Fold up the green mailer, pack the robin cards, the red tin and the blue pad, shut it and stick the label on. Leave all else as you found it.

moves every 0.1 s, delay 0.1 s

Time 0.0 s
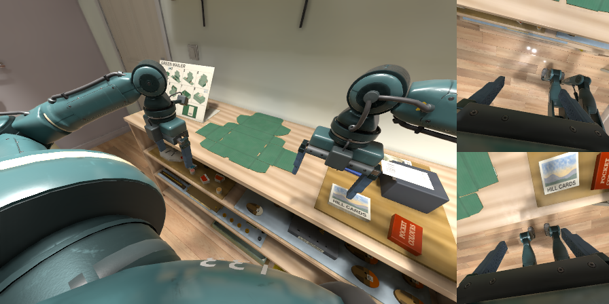C541 R556574308500600500580500440110e604524251 L461577335500600500580500440110e393546311 E536540

hold
R500497500 L500497500
R500491500e500491500 L500491500e500491500
R500483500e500483500 L500483500e500482500
R500477500e500478500 L500477500e500479501
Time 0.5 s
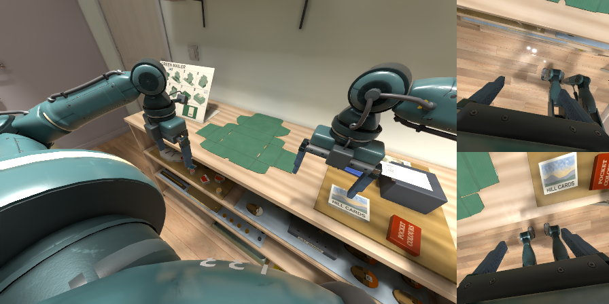C541 R556573308500600500580500440110e604525251 L461576335500600501580501440110e393547311 E536540

R500475500e499477500 L500475500e501479501
R500478500e500479500 L500478500e500479501
R500481500e500481500 L500481500e500480500
R500481500e500481500 L500481500e500481500
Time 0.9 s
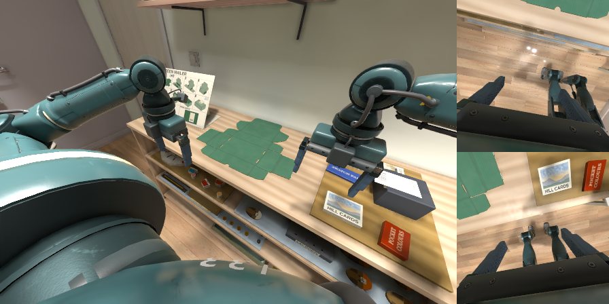C541 R556572308500600500580500440110e604524251 L461575335500600500580500440110e393547311 E536540

R500481500e500481500 L500481500e500481500
R500484500e501483500 L500485500e499482499
R500492500e501488500 L500492500e499487498
hold
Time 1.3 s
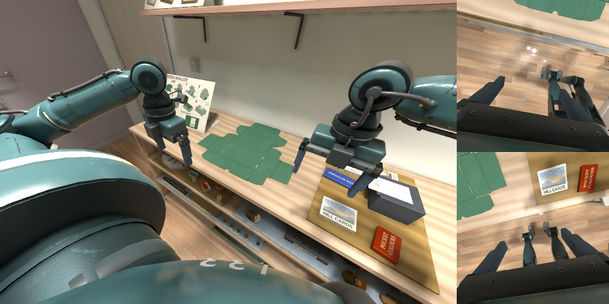C541 R556573308500600500580500440110e604525251 L461576335500600501580501440110e393547311 E536540

hold
hold
hold
hold
B500501500
